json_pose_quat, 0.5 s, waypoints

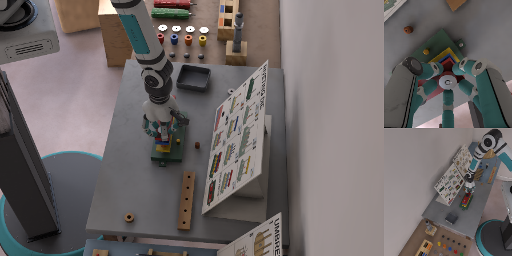R 400 -282 131, 0 0 -100, -91 42 0, 35, tips 0 -25 146, 24 -8 146, 15 21 147, -15 21 146, -25 -8 147. Base. Camera 191 -1216 1346, 19 59 -79, 95 -31 0
{"arm": {"position": [0.400, -0.282, 0.131], "rotation": [0.001, -0.539, 0.842, -0.001], "gripper": 0.035, "thumb": [0.000, -0.025, 0.146], "index": [0.024, -0.008, 0.146], "middle": [0.015, 0.021, 0.147], "ring": [-0.015, 0.021, 0.146], "little": [-0.025, -0.008, 0.147]}, "base": [0.000, 0.000, 0.000]}

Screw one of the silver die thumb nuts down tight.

{"arm": {"position": [0.399, -0.282, 0.131], "rotation": [0.000, -0.882, 0.472, 0.001], "gripper": 0.036, "thumb": [0.000, -0.025, 0.147], "ring": [-0.016, 0.022, 0.147]}}
